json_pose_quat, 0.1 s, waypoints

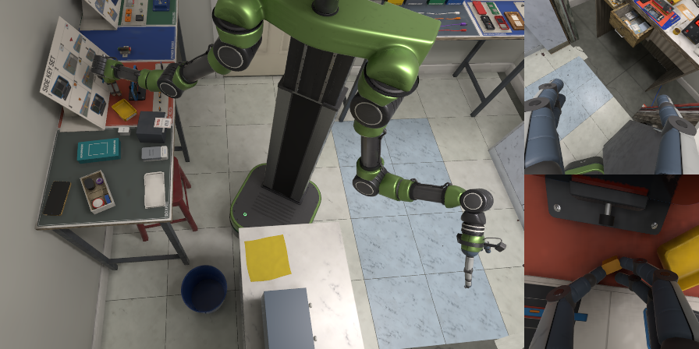R 85 -865 18, 0 1 -100, 70 71 0, 14, tips 0 -16 144, 12 19 147, -12 11 144. L 252 737 248, 20 61 -77, 97 -23 7, 126, tips 0 75 145, 12 -74 147, -12 -74 147. Base. Camera 814 162 1332, -44 -15 -89, -44 90 6
{"right": {"position": [0.085, -0.865, 0.018], "rotation": [0.002, -0.378, -0.926, -0.002], "gripper": 0.014, "thumb": [0.000, -0.016, 0.144], "index": [0.012, 0.019, 0.147], "middle": [-0.012, 0.011, 0.144]}, "left": {"position": [0.252, 0.737, 0.248], "rotation": [0.185, -0.729, -0.593, -0.287], "gripper": 0.126, "thumb": [0.000, 0.075, 0.145], "index": [0.012, -0.074, 0.147], "middle": [-0.012, -0.074, 0.147]}, "base": [0.000, 0.000, 0.000]}

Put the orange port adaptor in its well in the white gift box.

{"right": {"position": [0.094, -0.861, 0.038], "rotation": [-0.002, -0.373, -0.928, 0.003], "gripper": 0.001, "thumb": [0.000, -0.010, 0.142], "index": [0.012, 0.010, 0.144]}, "left": {"position": [0.252, 0.738, 0.248], "rotation": [0.182, -0.728, -0.595, -0.288]}, "base": [0.000, -0.001, 0.000]}
